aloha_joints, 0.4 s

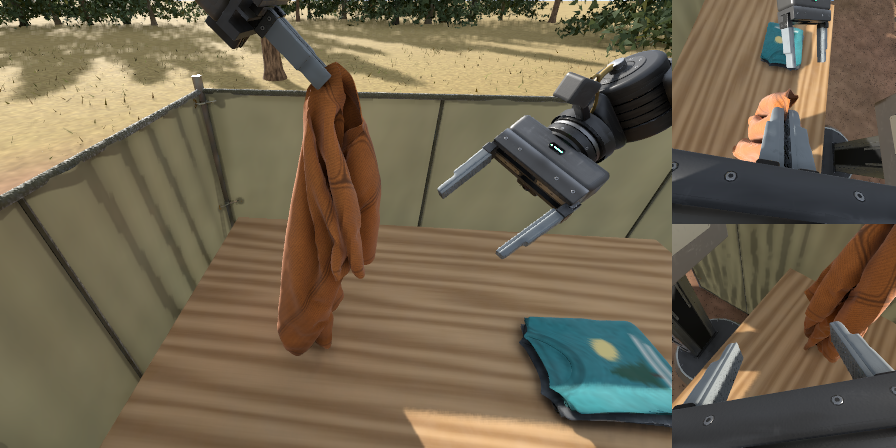R joints 113 53 -87 106 -54 56 -134, 449 -176 1162, -24 77 -59, 80 50 32, 90. L joints 131 20 -92 74 -60 57 -98, 517 11 1308, -8 -70 -71, -99 11 0, 3. Torso joints 667. Base. Head -1 36. Camera 138 -2 1379, 81 -1 -59, -2 -100 0
[2.285, 0.341, -1.597, 1.289, -1.040, 0.996, -1.715, 0.03, 1.974, 0.921, -1.516, 1.854, -0.946, 0.978, -2.344, 0.82, 0.667, 0.000, 0.000, 0.000, -0.019, 0.627]

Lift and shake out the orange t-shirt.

[2.285, 0.342, -1.596, 1.290, -1.040, 0.996, -1.714, 0.01, 1.808, 1.008, -1.378, 1.852, -0.762, 0.941, -2.063, 0.79, 0.667, 0.000, 0.000, 0.000, -0.018, 0.629]
